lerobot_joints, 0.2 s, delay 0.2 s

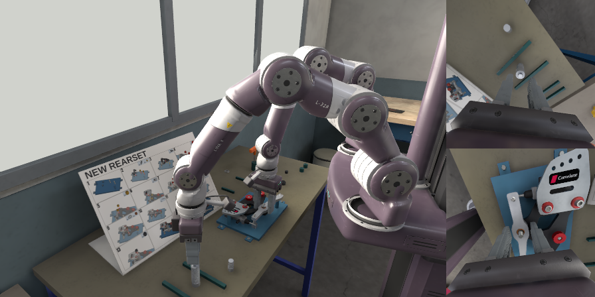R joints -33 25 36 102 0 18 139, 343 -3 55, 0 0 -100, 96 -28 0, 41. L joints 18 32 22 90 -1 35 1, 457 323 106, 0 1 -100, -33 95 1, 33. Torso joints 731. Base. Camera 216 825 623, 29 -87 -39, -95 -32 0
{"right_j1.pos": -33.2, "right_j2.pos": 24.6, "right_j3.pos": 36.0, "right_j4.pos": 101.8, "right_j5.pos": 0.5, "right_j6.pos": 17.6, "right_j7.pos": 138.9, "right_grip.pos": 44, "left_j1.pos": 18.4, "left_j2.pos": 32.2, "left_j3.pos": 22.4, "left_j4.pos": 90.3, "left_j5.pos": -0.7, "left_j6.pos": 35.0, "left_j7.pos": 1.2, "left_grip.pos": 35, "t1.pos": 731.4, "forward.pos": 0.0, "left.pos": 0.0, "turn_left.pos": 0.0}

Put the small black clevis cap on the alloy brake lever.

{"right_j1.pos": -28.7, "right_j2.pos": 16.5, "right_j3.pos": 35.0, "right_j4.pos": 108.0, "right_j5.pos": 0.5, "right_j6.pos": 20.4, "right_j7.pos": 139.9, "right_grip.pos": 40, "left_j1.pos": 18.3, "left_j2.pos": 32.2, "left_j3.pos": 22.4, "left_j4.pos": 90.4, "left_j5.pos": -0.7, "left_j6.pos": 35.0, "left_j7.pos": 1.3, "left_grip.pos": 35, "t1.pos": 731.4, "forward.pos": -0.1, "left.pos": 0.1, "turn_left.pos": 0.0}
